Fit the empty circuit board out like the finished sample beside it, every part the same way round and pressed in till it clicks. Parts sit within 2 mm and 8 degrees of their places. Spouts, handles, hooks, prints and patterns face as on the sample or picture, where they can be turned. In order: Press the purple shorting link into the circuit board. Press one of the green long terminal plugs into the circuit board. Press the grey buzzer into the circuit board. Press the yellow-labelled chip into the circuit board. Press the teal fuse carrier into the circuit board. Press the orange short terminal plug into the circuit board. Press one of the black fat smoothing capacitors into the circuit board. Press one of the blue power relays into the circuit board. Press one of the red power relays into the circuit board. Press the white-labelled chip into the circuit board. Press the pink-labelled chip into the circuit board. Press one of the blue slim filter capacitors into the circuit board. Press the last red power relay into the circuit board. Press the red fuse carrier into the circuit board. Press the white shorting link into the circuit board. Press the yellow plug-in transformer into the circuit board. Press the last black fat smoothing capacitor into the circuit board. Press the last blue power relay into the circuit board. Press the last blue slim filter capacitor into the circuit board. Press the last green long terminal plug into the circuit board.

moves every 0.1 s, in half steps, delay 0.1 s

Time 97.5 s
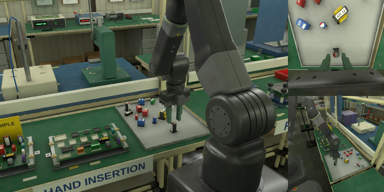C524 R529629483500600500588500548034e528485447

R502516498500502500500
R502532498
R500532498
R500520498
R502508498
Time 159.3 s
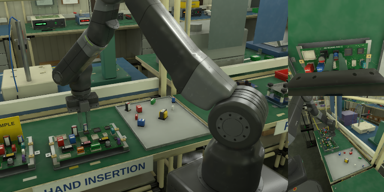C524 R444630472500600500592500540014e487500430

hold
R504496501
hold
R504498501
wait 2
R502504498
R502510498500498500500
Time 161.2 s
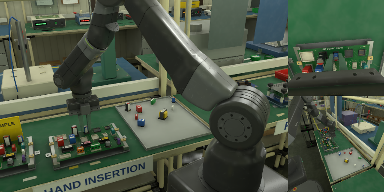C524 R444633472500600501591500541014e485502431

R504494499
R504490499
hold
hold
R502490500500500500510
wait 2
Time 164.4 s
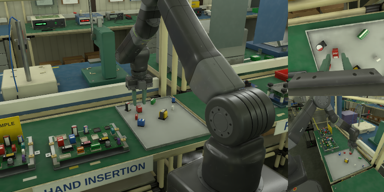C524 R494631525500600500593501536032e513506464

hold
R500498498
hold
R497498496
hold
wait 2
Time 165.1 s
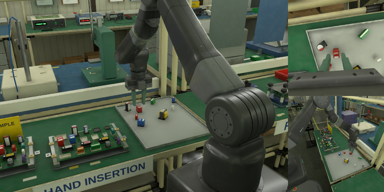C524 R493631525500600500593501536032e512506463

R500514500
R500530500
R502530498
R502518498
hold
hold
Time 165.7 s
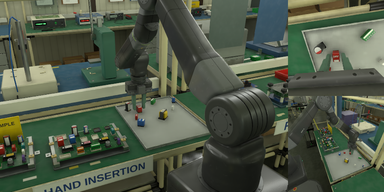C524 R493637525500600499593501536032e511509466

R500498498502500500468
hold
hold
hold
hold
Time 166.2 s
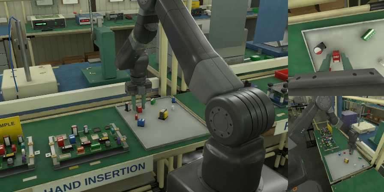C524 R493637525500600500593500536021e511509465

hold
R500496498
R497484490
R489470479
R478464463
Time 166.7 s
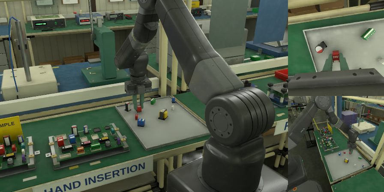C524 R492634523500600500593500536019e511507463

R468464446
R457468427498498500500
R449472416
R447478413500498500500
R447484413500498500500
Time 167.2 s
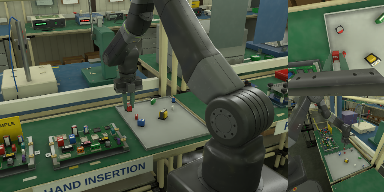C524 R480627504500600500593500537019e506497450

R447488411
R449490410
R449494412500498500500
R447498415
R449504414498498500500
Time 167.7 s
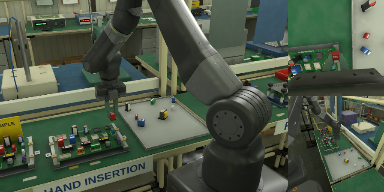C524 R465625481500600501592500538019e499493435

R452508418
R460512431
R468514446500498500500
R480514462
R489512477
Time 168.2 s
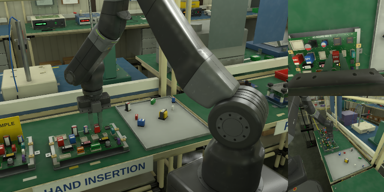C524 R455628465501600500592499540019e492494426

R497508490
hold
R502498500
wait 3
R504498501
hold
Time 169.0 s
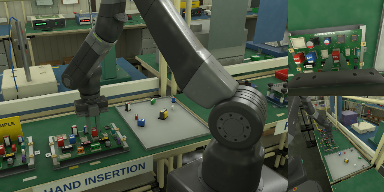C524 R454630464500600500592500540019e491495426

hold
R504498499
hold
hold
R502504500
R502510500
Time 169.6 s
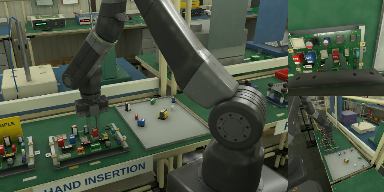C524 R454630464500600500592500540019e491495426

R502514500
R504514499
R504518499
R504526499
R502534500500500500500
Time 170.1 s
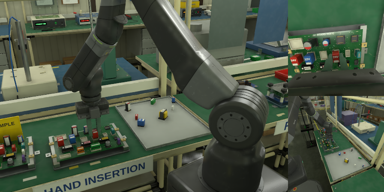C524 R454632464500600500592500540019e489496427

R504538499
R504538499
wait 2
R504514499
R504494499
R504490499
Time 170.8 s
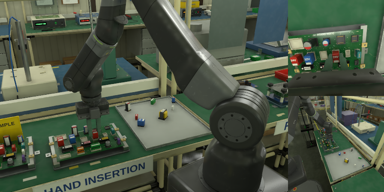C524 R454632464500600500592500540019e490496427

R504488499
hold
hold
R504488499500500500510
hold
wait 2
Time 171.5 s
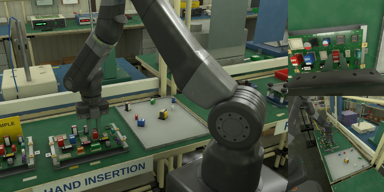C524 R454632464500600500592500540025e490496427

hold
hold
R500498500
R502482502
R507468505500502500500
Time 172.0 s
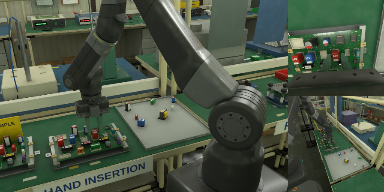C524 R454629464500600500592500540029e491494426

R519464517500506500500
R529470532500510500497
R544480550500516500500
R556492565500520500500
R564502576500524500497
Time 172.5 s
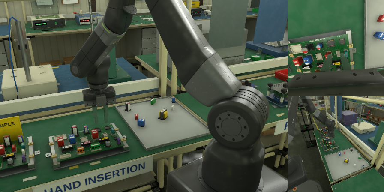C524 R463623474500600500596500529026e499491431

R566508579500526500500
R568514581500526500500
R568518581502524500500
R566522579502524500500
R563524572500524500500
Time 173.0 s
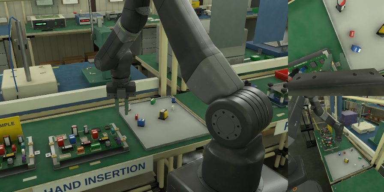C524 R481627496500600500600500506023e506495446

R551524561500520500500
R541522549502516498500
R529516534502510500500
R519512519500506500500
R509506509
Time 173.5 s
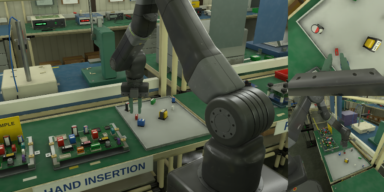C524 R491633508500600499600500493023e510500455

hold
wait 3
R500500498
R497500496
hold
hold
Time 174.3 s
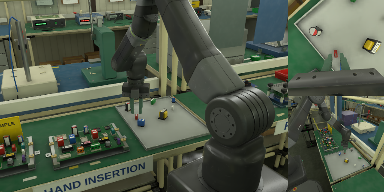C524 R491633508500600500600500493023e509500456

hold
R502510498
R502522498
R502524498
R502514500
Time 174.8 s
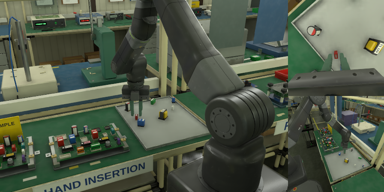C524 R491637508500600499600500493023e508502457

R502506500
hold
hold
R500498498500500500477
hold
hold
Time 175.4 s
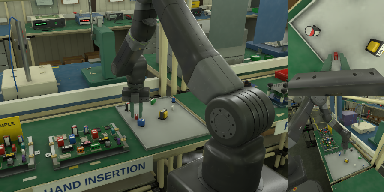C524 R491638508500600499600500493012e508503458

hold
R500496498
R495482491502496500500
R489468479502494500500
R476460459500488500500
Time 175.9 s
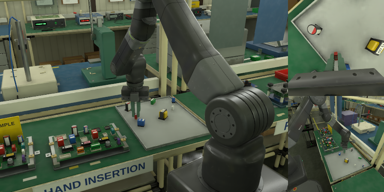C524 R490635506500600500600500495010e508500455

R463458441498482500500
R451460424500476500500
R443466413500472500500
R440474408500470500500
R440482408498472500500
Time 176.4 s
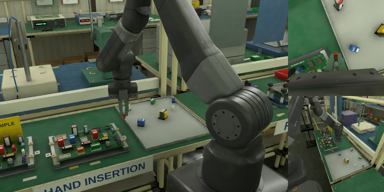C524 R476625486501600500599499517010e504492439

R445494415498472502500
R453504426498474502500
R463516443500480500500
R474522459500484500500
R487524478
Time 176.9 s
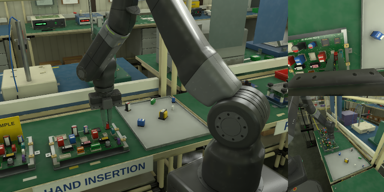C524 R464628469500600500593500538010e496492429

R497518490500496502500
R501508496500498500500
hold
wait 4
R502500502
hold
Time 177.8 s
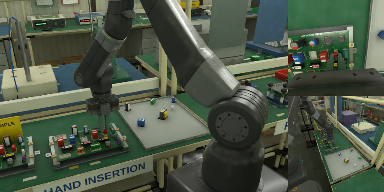C524 R463630467500600500592500539010e494493429

hold
hold
R504504499
R504508499
R502512498
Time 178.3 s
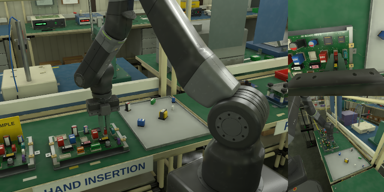C524 R463631468500600500592500539010e494494430

R502514498
R502514500
R502518500
R502522500
R504524499
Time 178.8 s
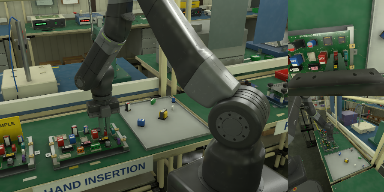C524 R463633468500600500592500540010e493495430

hold
hold
R504508499
R504496499
R504492499
hold
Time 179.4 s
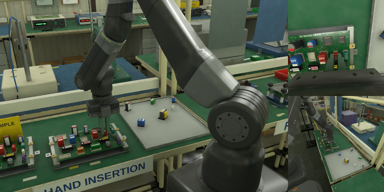C524 R463633468500600500592500539010e493495430

hold
R502492500500500500510
hold
hold
hold
R502496500
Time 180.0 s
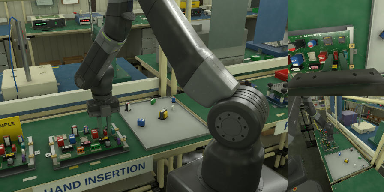C524 R463632468500600500592500539020e494494430

R502490500
R507482503
R514480510500504500500
R527482522500510500500
R546482538500516500500
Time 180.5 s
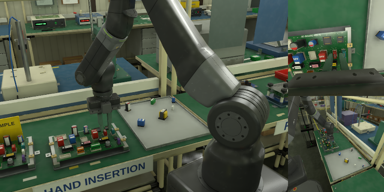C524 R465628469500600500593500538020e497492430

R563484556500522500500
R575488568500528500500
R582494575500530500500
R586496576502532500500
R586498576502532500500
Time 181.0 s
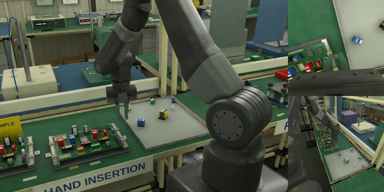C524 R483626486500600499599500515020e508490441

R584500575500532500500
R584504575500532500500
R584506577502530500500
R584508577502530498500
R584510577502532498500
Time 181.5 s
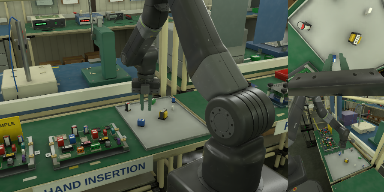C524 R506627506499600500599500486020e520493455

R583512573500532500500
R579512571500530500500
R572514564500526500500
R558516554502522500500
R544516538502516500500
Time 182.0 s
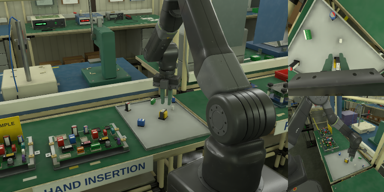C524 R527630525499600499592500460020e531501467

R527514522502510498500
R514510512502506498500
R505504503
hold
R499498496500500500500
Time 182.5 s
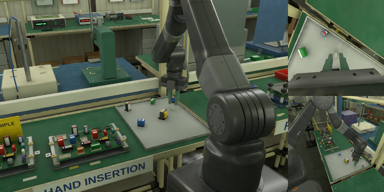C524 R532633530500600500588500453020e533503470

hold
R498500498
R495506497
R495512497
R497516496
R500516498
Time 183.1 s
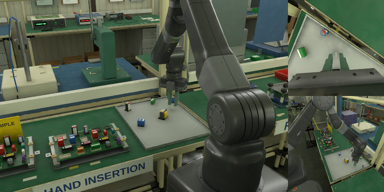C524 R532635530500600500588500453020e532505472

R500512498
R500506498
R500502498500502500500
hold
R500498498500500500480
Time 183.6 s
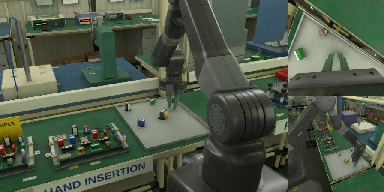C524 R532638530500600500588500452020e532506473

hold
hold
hold
hold
hold
R497490494
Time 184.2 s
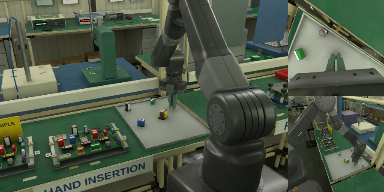C524 R532638530500600500588500453007e532506473

R492478487500496500500
R482464474500490500500
R470456460500486500500
R456452446500480500500
R446454433500476500500
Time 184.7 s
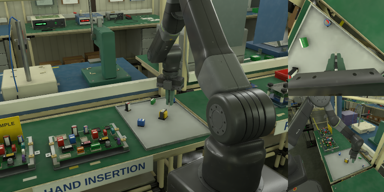C524 R525629522500600500592500462007e529498464

R441460426500474500500
R438466424500472500500
R438474424498472502500
R438482424498472502500
R438490424500472500500
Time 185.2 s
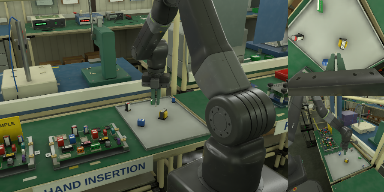C524 R508621503500600500599500487007e522488449

R438496424500472500500
R440502424500472500500
R441508426498472500500
R441512426498472500500
R441514426500472502500
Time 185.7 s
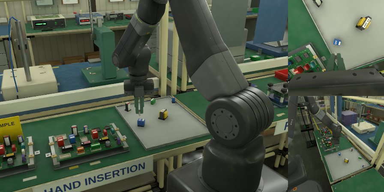C524 R492622483501600500599499513007e512486437

R443516425500472502500
R443518427500474502500
R448520435498476500500
R458520446498480500500
R470518462500486500500
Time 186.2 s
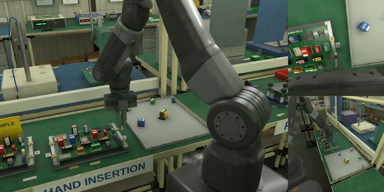C524 R477628465500600500594500535007e502488429

R482516476500492502500
R490510487500494502500
R499504494
R502500498500500500500
hold
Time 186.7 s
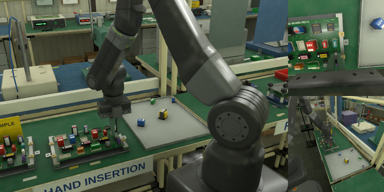C524 R474630462500600500592500540007e499489427

hold
R502504500
R502510498
R500514498
R500512500
R502512500
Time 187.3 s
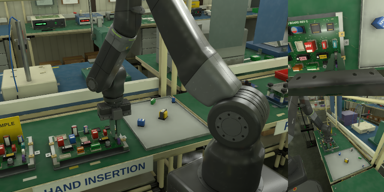C524 R474632462500600500592500539007e497491428

R502514500
R502516500
R502520500
hold
hold
R502506500
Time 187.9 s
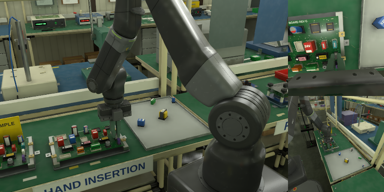C524 R474633462500600500592500540007e497491428

R502494500
R502492500
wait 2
R500492500500500500510
R500492500500500500509
hold
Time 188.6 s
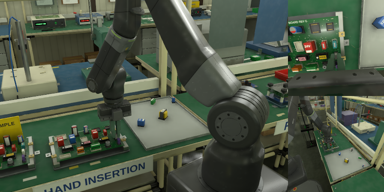C524 R474633462500600499592500539007e497491428

hold
R504492499
R504480501
R514470510500506500500
R526470523500512500500
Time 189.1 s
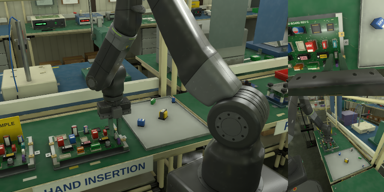C524 R474629462500600500592500539016e500488427

R538476539500520500514
R550480555500528500500
R562486566500536500527
R569490571500538500500
R571494575502538500500
